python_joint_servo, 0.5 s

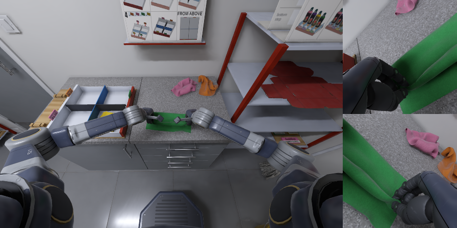R joints 42 52 -95 97 22 -67 56, 513 -102 24, 0 0 -100, 99 10 0, 0, tips 21 48 122, 25 59 126, 6 44 121, -10 43 56, -22 42 51. L joints 44 64 -103 96 30 -60 61, 521 123 27, -1 0 -100, -99 13 1, 0, tips 19 -47 122, 26 -58 127, 5 -44 120, -10 -43 56, -22 -42 51. Torso joints 650. Base. Head 0 52. Camera 109 0 634, 61 0 -79, 0 -100 0
right.servo_j([0.740, 0.916, -1.655, 1.687, 0.387, -1.175, 0.979])
right.gripper.move(0.000)
right.move_thumb(0.021, 0.048, 0.122)
right.move_index(0.025, 0.059, 0.126)
right.move_middle(0.006, 0.044, 0.121)
right.move_ring(-0.010, 0.043, 0.056)
right.move_little(-0.022, 0.042, 0.051)
left.servo_j([0.761, 1.122, -1.799, 1.676, 0.530, -1.045, 1.071])
left.gripper.move(0.000)
left.move_thumb(0.019, -0.047, 0.122)
left.move_index(0.026, -0.058, 0.127)
left.move_middle(0.005, -0.044, 0.120)
left.move_ring(-0.010, -0.043, 0.056)
left.move_little(-0.022, -0.042, 0.051)
torso.move(0.650)
base.move(0.000, 0.000, 0.000)
head.move(0.000, 0.908)

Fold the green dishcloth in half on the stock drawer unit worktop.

right.servo_j([0.776, 0.894, -1.684, 1.738, 0.358, -1.199, 0.991])
right.gripper.move(0.025)
right.move_thumb(0.014, 0.027, 0.124)
right.move_index(0.024, 0.064, 0.125)
right.move_middle(0.006, 0.067, 0.125)
right.move_ring(-0.010, 0.040, 0.066)
right.move_little(-0.021, 0.039, 0.059)
left.servo_j([0.793, 1.106, -1.818, 1.730, 0.499, -1.069, 1.089])
left.gripper.move(0.026)
left.move_thumb(0.014, -0.026, 0.124)
left.move_index(0.022, -0.064, 0.125)
left.move_middle(0.007, -0.069, 0.126)
left.move_ring(-0.010, -0.041, 0.062)
left.move_little(-0.021, -0.040, 0.058)
